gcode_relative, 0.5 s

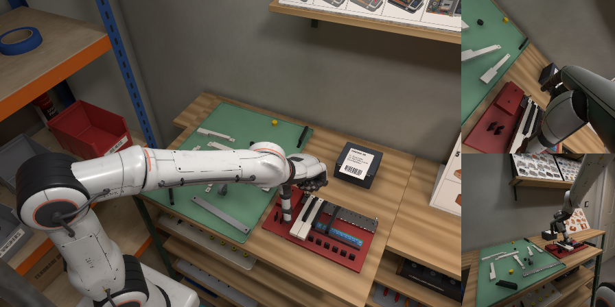R 513 -278 984, 1 -21 -98, 100 -9 3, 99, tips 22 -16 175, 21 147 176, 9 61 105, -14 58 93, -30 56 85. Base. Camera -86 -450 1801, 58 38 -71, 47 -88 -9

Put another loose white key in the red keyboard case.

G91 G1 X55.0 Y96.4 Z4.9 A6.3 B-0.7 C-5.2 S99.5
M100 (ring) 0.0 -1.0 0.1
